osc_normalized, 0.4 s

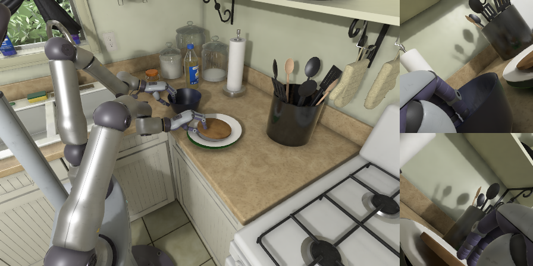R 523 204 55, 72 -10 -69, 69 1 72, 20, tips 16 32 136, 24 69 137, 5 69 137, -13 67 133. L 446 443 73, 48 -7 -87, -86 14 -49, 20, tips 16 -32 136, 24 -68 138, 5 -68 137, -13 -66 134. Camera 256 -548 656, 26 74 -62, 94 -35 -2

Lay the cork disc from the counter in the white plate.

[-0.104, 0.014, 0.042, 0.000, 0.000, 0.000, 0.57, -0.001, 0.000, 0.007, -0.004, -0.010, 0.006, 0.000, 0.000, 0.000, 0.000, 0.000, 0.000, 0.000, 0.000, 0.000, 0.000, 0.000, 0.000, 0.84, 0.003, -0.029, 0.001, -0.003, 0.031, 0.000, 0.000, 0.032, 0.000, 0.004, 0.039, 0.000]
